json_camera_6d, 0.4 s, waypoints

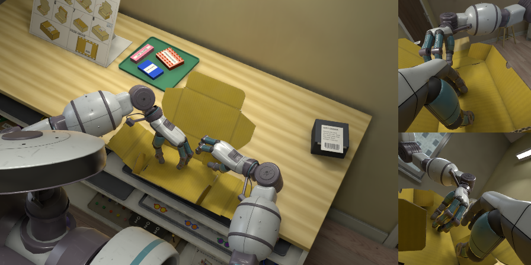R 24 85 1629, -53 10 84, -54 -81 -24, 43, tips 21 26 153, 30 89 155, 6 89 154. L -98 101 1659, -5 82 57, -95 -21 21, 47, tips 21 -25 153, 30 -91 154, 6 -92 154. Base. Camera 2206, 3 -63 -78
{"right": {"position": [0.024, 0.085, 1.629], "rotation": [-0.656, 0.581, -0.482, -0.537, -0.808, -0.244], "gripper": 0.043, "thumb": [0.021, 0.026, 0.153], "index": [0.030, 0.089, 0.155], "middle": [0.006, 0.089, 0.154]}, "left": {"position": [-0.098, 0.101, 1.659], "rotation": [-0.292, 0.530, -0.796, -0.955, -0.206, 0.214], "gripper": 0.047, "thumb": [0.021, -0.025, 0.153], "index": [0.030, -0.091, 0.154], "middle": [0.006, -0.092, 0.154]}, "base": [0.000, 0.000, 0.000]}

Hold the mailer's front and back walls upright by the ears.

{"right": {"position": [0.082, 0.098, 1.578], "rotation": [-0.708, 0.543, -0.451, -0.459, -0.840, -0.290], "gripper": 0.075, "thumb": [0.022, 0.009, 0.153], "index": [0.030, 0.106, 0.155], "middle": [0.006, 0.107, 0.154]}, "left": {"position": [-0.099, 0.108, 1.667], "rotation": [-0.300, 0.523, -0.797, -0.952, -0.211, 0.220], "gripper": 0.049, "thumb": [0.013, -0.023, 0.153], "index": [0.030, -0.091, 0.154], "middle": [0.006, -0.095, 0.156]}, "base": [0.000, 0.000, 0.000]}
